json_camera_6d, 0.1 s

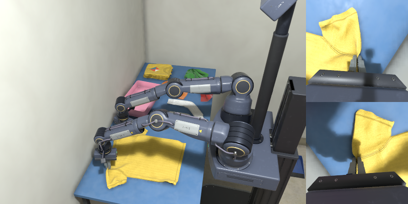R -169 189 1644, 3 79 61, 86 29 -42, 4. L -239 344 1445, 3 80 60, -100 2 2, 3. Base. Camera 1159, -3 -80 -60
{"right": {"position": [-0.169, 0.189, 1.644], "rotation": [0.509, -0.535, 0.674, 0.860, 0.289, -0.420], "gripper": 0.004}, "left": {"position": [-0.239, 0.344, 1.445], "rotation": [-0.007, 0.603, -0.797, -0.999, 0.021, 0.025], "gripper": 0.003}, "base": [0.000, 0.000, 0.000]}

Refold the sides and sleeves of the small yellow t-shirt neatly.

{"right": {"position": [-0.168, 0.189, 1.645], "rotation": [0.509, -0.535, 0.674, 0.860, 0.290, -0.420], "gripper": 0.006}, "left": {"position": [-0.239, 0.344, 1.445], "rotation": [-0.007, 0.603, -0.798, -0.999, 0.021, 0.024], "gripper": 0.000}, "base": [0.000, 0.000, 0.000]}
